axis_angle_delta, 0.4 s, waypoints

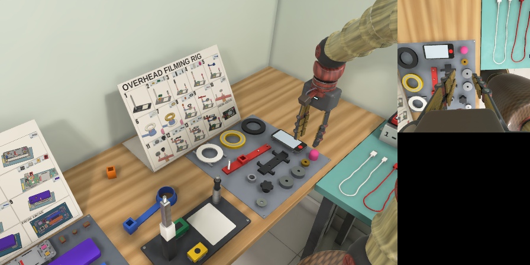R 383 -330 134, 0 2 -100, -100 0 0, 45. Base. Camera 32 440 795, 57 -52 -64, -67 -74 0

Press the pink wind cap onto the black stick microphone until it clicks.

position: -0.5 -7.2 -4.8; rotation: -0.99 0.11 0.02 0.8
base: 0.0 0.0 0.0
